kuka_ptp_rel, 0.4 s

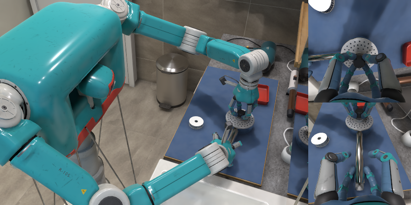R joints 52 12 -48 69 76 -53 95, 508 94 49, 9 77 -63, 64 -53 -55, 46, tips 0 -36 123, 35 0 123, 0 24 125, -24 0 125. L joints 53 37 -37 81 -120 104 160, 529 258 75, 0 0 -100, -52 86 0, 23, tips 0 18 122, 19 0 123, 0 -18 123, -17 0 122. Torso joints 489. Base. Camera 544 -600 832, -28 70 -66, 93 36 -2

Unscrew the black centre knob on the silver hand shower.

R: PTP_REL {A1 0.02, A2 -0.02, A3 0.00, A4 -0.05, A5 0.02, A6 0.00, A7 -0.03}
R: GRIP(31.1)
L: PTP_REL {A1 0.25, A2 0.04, A3 -0.22, A4 -0.33, A5 0.18, A6 -0.14, A7 -1.01}
L: GRIP(33.0)
L: SET_thumb({thumb_x 0.0, thumb_y 8.7, thumb_z 1.9})
L: SET_index({index_x 10.0, index_y 0.0, index_z 2.3})
L: SET_middle({middle_x 0.0, middle_y -9.6, middle_z 2.1})
L: SET_ring({ring_x -10.3, ring_y 0.0, ring_z 2.3})
